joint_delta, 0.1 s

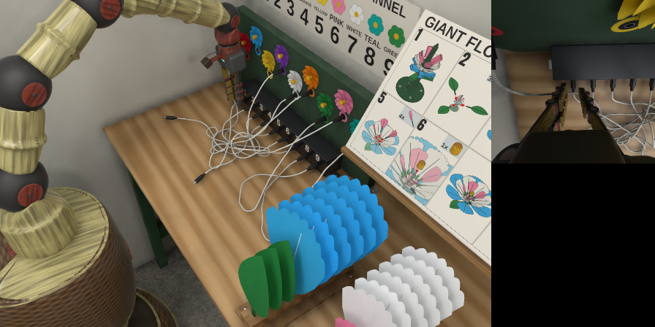R joints -20 25 30 68 -2 53 16, 689 233 48, 7 0 -100, 9 -100 0, 24. Torso joints 67. Camera 179 -831 919, 32 63 -71, 88 -48 -4

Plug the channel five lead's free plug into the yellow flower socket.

R489418521574497489533500
